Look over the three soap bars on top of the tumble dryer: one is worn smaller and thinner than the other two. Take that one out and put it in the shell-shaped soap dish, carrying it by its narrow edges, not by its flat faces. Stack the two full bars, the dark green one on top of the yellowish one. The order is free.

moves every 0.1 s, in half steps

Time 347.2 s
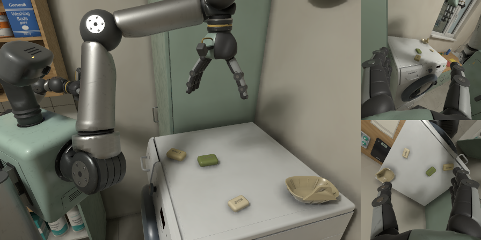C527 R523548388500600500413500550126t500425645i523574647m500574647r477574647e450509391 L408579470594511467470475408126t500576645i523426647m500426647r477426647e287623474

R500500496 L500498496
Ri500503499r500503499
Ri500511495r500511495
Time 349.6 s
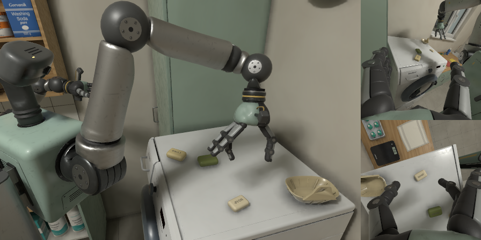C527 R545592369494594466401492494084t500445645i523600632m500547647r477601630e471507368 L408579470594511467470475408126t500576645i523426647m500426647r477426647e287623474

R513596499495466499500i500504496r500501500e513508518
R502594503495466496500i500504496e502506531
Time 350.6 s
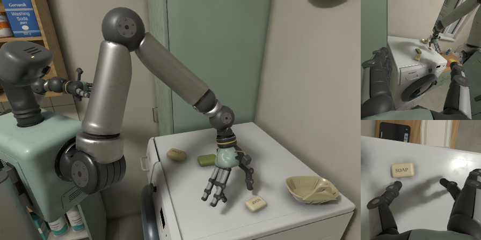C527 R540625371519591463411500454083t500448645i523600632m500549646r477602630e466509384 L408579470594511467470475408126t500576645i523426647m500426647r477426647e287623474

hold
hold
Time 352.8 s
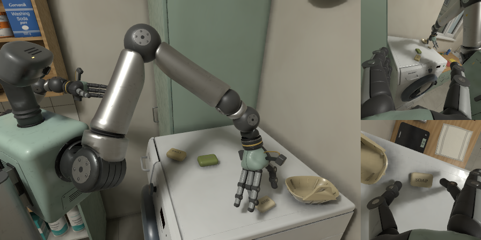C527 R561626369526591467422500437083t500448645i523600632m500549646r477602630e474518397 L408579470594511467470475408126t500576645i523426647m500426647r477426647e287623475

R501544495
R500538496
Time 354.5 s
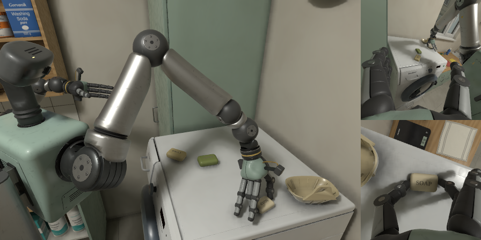C527 R562634369527591467423500437058t500468645i523598633m500544647r477602630e478522400 L408579470594511467470475408126t500576645i523426647m500426647r477426647e287623474

Rt500513497
hold
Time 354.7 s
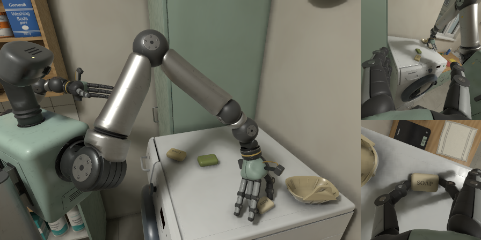C527 R562634369527591467423500437058t500470645i523598633m500545647r477602630e478522400 L408579470594511467470475408126t500576645i523426647m500426647r477426647e287623474

R498496497
R501484497
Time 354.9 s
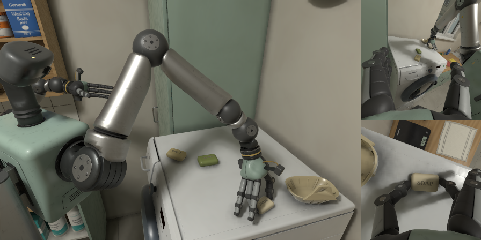C527 R561633369526591467423500437058t500470644i523598633m500546647r477602630e478522400 L408579470594511467470475408126t500576645i523426647m500426647r477426647e287623474

R504466500
R515448503502506499500
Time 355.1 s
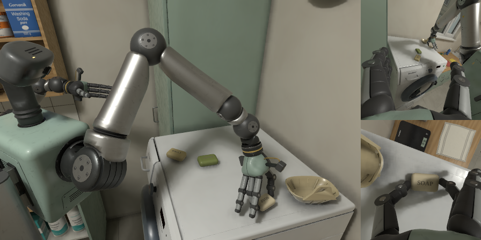C527 R562629369526591467422500437058t500470644i523598633m500546647r477602630e477521400 L408579470594511467470475408126t500576645i523426647m500426647r477426647e287623474

R530436508502512499500e498488485
R554438513500518500500e523500484
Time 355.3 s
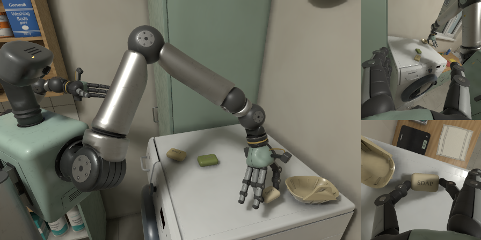C527 R566621370525591466419501441058t500470644i523598633m500546647r477602630e476519398 L408579470594511467470475408126t500576645i523426647m500426647r477426647e287623474

R576450521501526502500
R593466525501530502500
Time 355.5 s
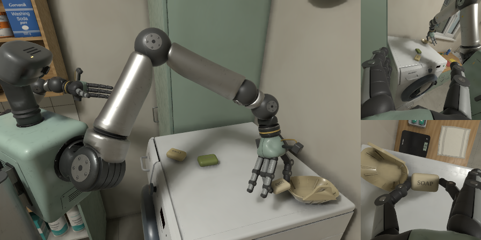C527 R575616373521591464413500450058t500470644i523598633m500546647r477602630e481521396 L407579470594511467470475408126t500576645i523426647m500426647r477426647e287623474

R598482527500530500500
R590494525499528498500
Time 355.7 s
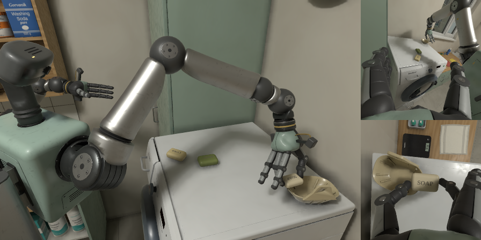C527 R586615376516591462408500461058t500470644i523598633m500546647r477602630e490526395 L408579470594511467470475408126t500576645i523426647m500426647r477426647e287623474

R579498522499524498500
R560498516502516499500
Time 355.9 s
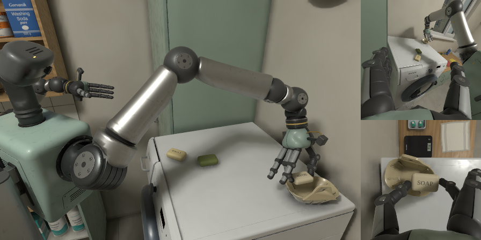C527 R594616378512591460405499469058t500470644i523598633m500546647r477602630e498532395 L408579470594511467470475408126t500576645i523426647m500426647r477426647e287623474

R541500511502512499500
R521498504
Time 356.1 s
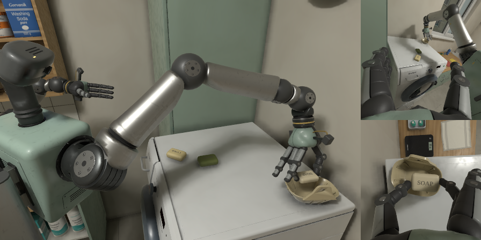C527 R598616379511591461404499472058t500470644i523598633m500546647r477602630e504537393 L408579470594511467470475408126t500576645i523426647m500426647r477426647e287623474

hold
hold
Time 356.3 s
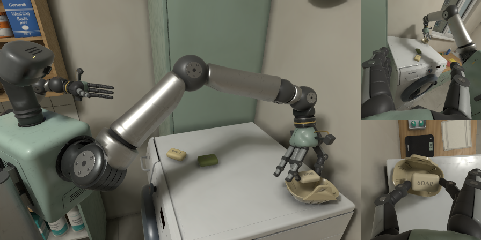C527 R598616379511591461404500472058t500470644i523598633m500546647r477602630e504538393 L408579470594511467470475408126t500576645i523426647m500426647r477426647e287623474

hold
R497498499
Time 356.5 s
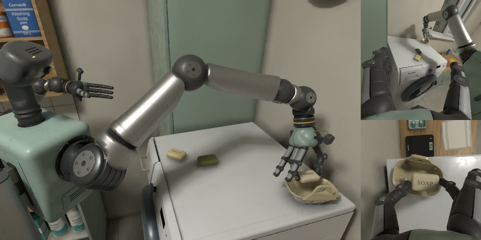C527 R598616380511591461404500472058t500470644i523598633m500546647r477602630e504538393 L408579470594511467470475408126t500576645i523426647m500426647r477426647e287623474

hold
R497498499
R497498499
hold
R497498499
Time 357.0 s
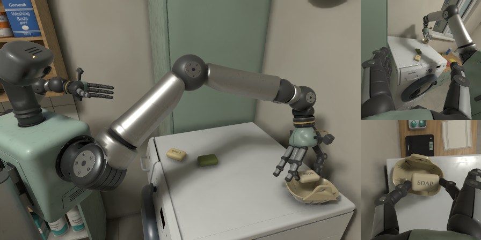C527 R598616380511591461404500472058t500470644i523598633m500546647r477602630e504538393 L408579470594511467470475408126t500576645i523426647m500426647r477426647e287623474

hold
R499500498
R509508500499502498500
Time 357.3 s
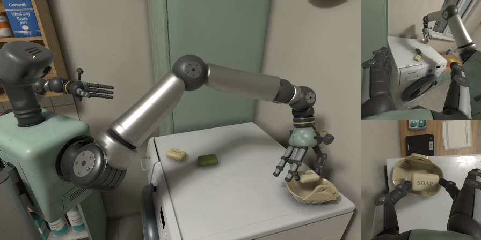C527 R598616380512591461404500472058t500470644i523598633m500546647r477602630e504538393 L408579470594511467470475408126t500576645i523426647m500426647r477426647e287623474

R518520499499504498500
R518536499
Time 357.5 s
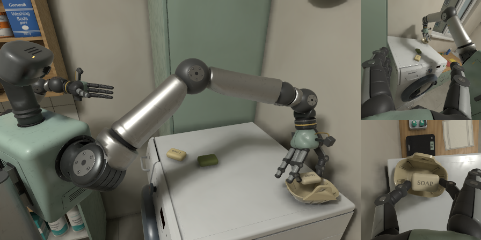C527 R600619380511591460403500474058t500470644i523598633m500546647r477602630e506540393 L408579470594511467470475408126t500576645i523426647m500426647r477426647e287623474

R513546499500502500500
R508546498
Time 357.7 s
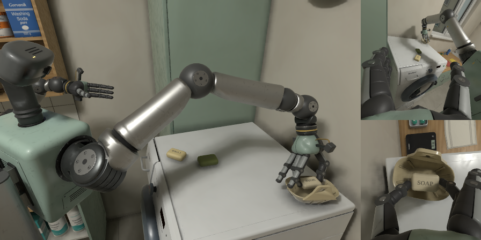C527 R602625380511591460403500474058t500470644i523598633m500546647r477602630e509544393 L408579470594511467470475408126t500576645i523426647m500426647r477426647e287623474

R501540497
R497532499
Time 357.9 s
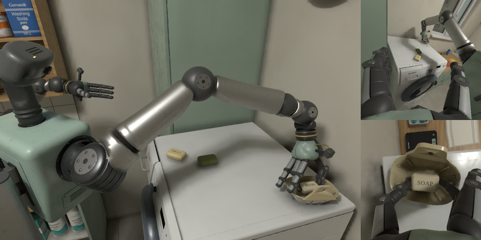C527 R602629380511591460403500474058t500470644i523598633m500546647r477602630e510546393 L408579470594511467470475408126t500576645i523426647m500426647r477426647e287623474

R496526498
R496518498
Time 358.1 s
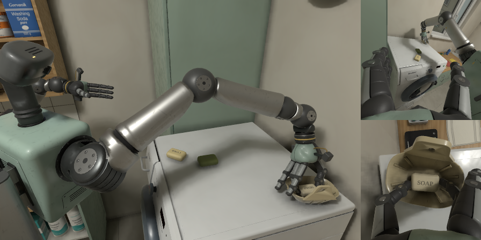C527 R602632380511591460403500474058t500470644i523598633m500546647r477602630e511547394 L408579470594511467470475408126t500576645i523426647m500426647r477426647e287623474

R497512499
hold
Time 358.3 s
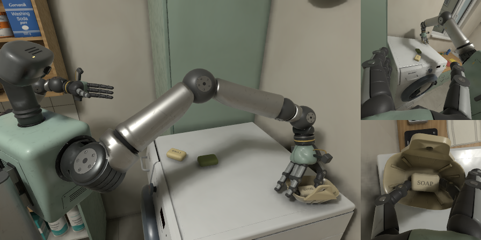C527 R602632380511591460403501475058t500471644i523598633m500546647r477602630e511548394 L408579470594511467470475408126t500576645i523426647m500426647r477426647e287623474

hold
Rt500494501i500501499
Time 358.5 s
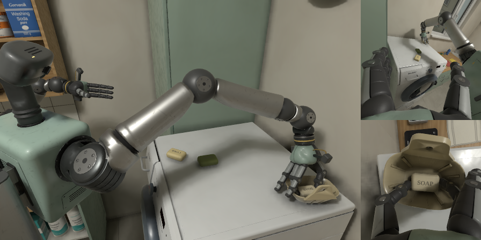C527 R602632380511591460403501475058t500471644i523598633m500546647r477602630e511548394 L408579470594511467470475408126t500576645i523426647m500426647r477426647e287623474

Rt500491501
Rt500489502
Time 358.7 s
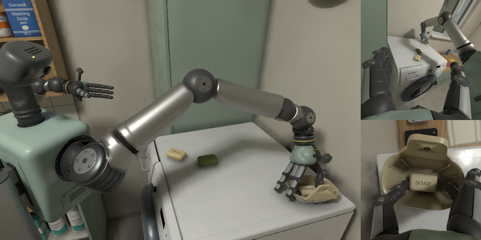C527 R602633380511591460403500474060t500463645i523597634m500541647r477602630e511548394 L408579470594511467470475408126t500576645i523426647m500426647r477426647e287623474

R499500498 Li500495498r500495498
Rt500500501 Li500487494r500487494
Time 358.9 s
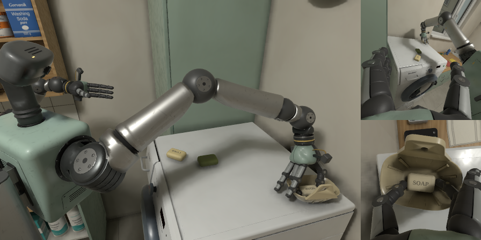C527 R602633380511591460403500474060t500460646i523597634m500538647r477602630e511548394 L408579470594511467470475408126t500576645i523425646m500426647r477425646e287623474

Rt500508500 Li500481490r500481490
Li500484491r500484491
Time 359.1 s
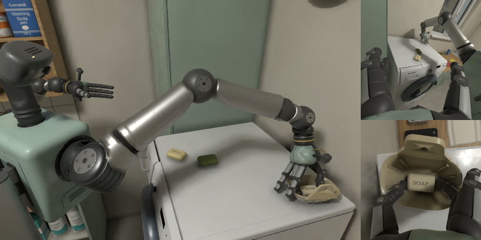C527 R602633380511591460403501474059t500461646i523597634m500538647r477602630e511548394 L408579470594511467470475408126t500576645i523411640m500426647r477411640e287623474

Li500487491r500487491
Li500489491r500489491
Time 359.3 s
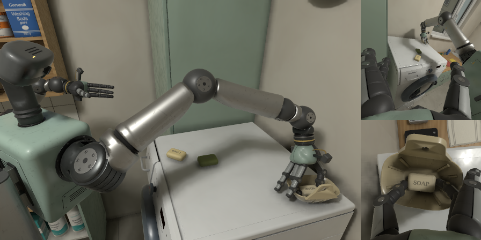C527 R602633380511591460403501474059t500462646i523597634m500539647r477602630e511548394 L408579470594511467470475408126t500576645i523405635m500426647r477405635e287623474

Rt500507498i500501499 Li500491493r500491493
Rt500509498
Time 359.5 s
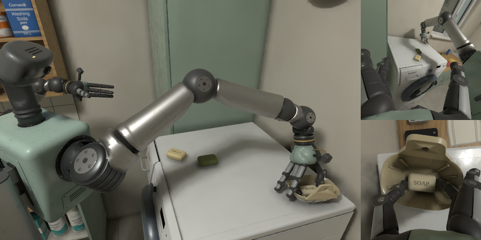C527 R602633380511591460403500474059t500463646i523596635m500539647r477602630e511548394 L408579470594511467470475408126t500576645i523398630m500426647r477398630e287623474

Rt500507499i500501499m500495500 L501500497t500498500m500502500
Rt500502500i500502499m500498500 L519510496500498500500t500495500m500505500
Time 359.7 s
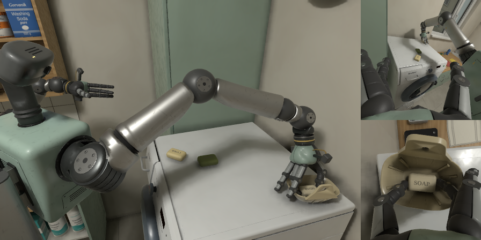C527 R602633380511591460403500474059t500463646i523594636m500540647r477602630e511548394 L409579470594511467470475408126t500575645i523397629m500427647r477397629e287623474

Rt500498501m500499500 L541522495502496499500t500492500m500508500
R499498498503500501500m500499500 L566534490500494500500t500490500m500510500
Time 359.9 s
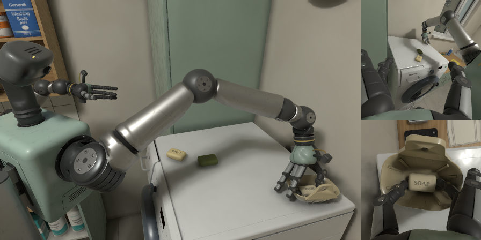C527 R602633380511591460403500474060t500462646i523596635m500541647r477602630e511548394 L413581469594511468471476407122t500571645i523397629m500431647r477397629e289623476

Rt500498500m500500499 L582542486500492500500t500489500m500511500e558518536
Rt500498500m500501500 L589544479502490503500t500491500m500511500e576522544
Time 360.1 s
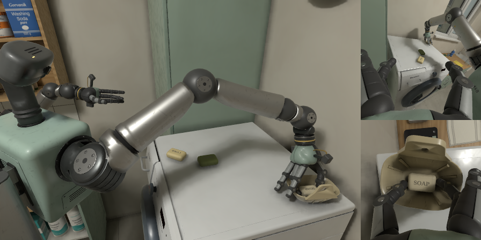C527 R602633380511591461403500474062t500461646i523597634m500541647r477602630e511548393 L421586468595511470474475407109t500565645i523397629m500438647r477397629e294625480

R499494498t500496500i500499500m500503500 L591544473502486508500t500493500m500511500e591518550
R497472499t500490499i500502499m500507500 L589544466505484513500t500494500m500511500e604510553
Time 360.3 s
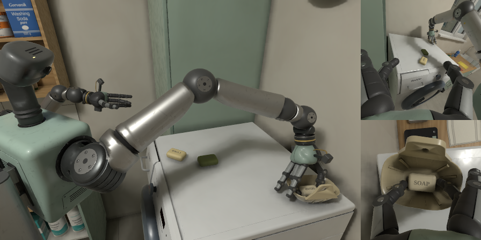C527 R602632380510591461403500474065t500460646i523596635m500542647r477602630e511547393 L434592465596516476481475405095t500559646i523397629m500446647r477397629e304627485

R495448499497502499500t500486499i500504497m500508500 L585542456507482517500t500494500m500511500e621496555
R492420498t500491499i500506496m500505500 L583536448507482521500t500493499m500504500e647480556
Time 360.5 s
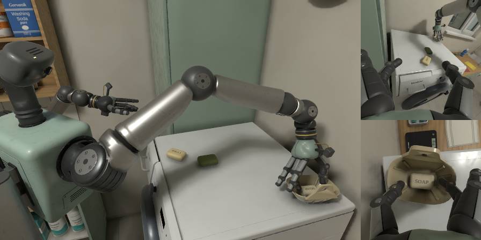C527 R602625380511591460403500475077t500452646i523599632m500547647r477602630e510545393 L444597460596523483488477403086t500556646i523397629m500453647r477397629e316627490

R484404493499500498500t500496499m500501500 L581534440508480526500t500492499m500504500e671452557
R467404478i500502498 L575530434510480529500t500492499m500503500e683412550
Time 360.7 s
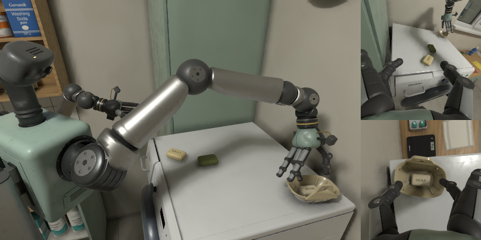C527 R600615379512591460403501474080t500450645i523601631m500548647r477602630e507541393 L453601453594532490497479402080t500552645i523397629m500454647r477397629e334623496

R448416458 L568524434512482530500t500502500e685382533
R443424452t500501500i500502498 L558518437512484530500t500496500i500502502m500514499r500502502e668360512
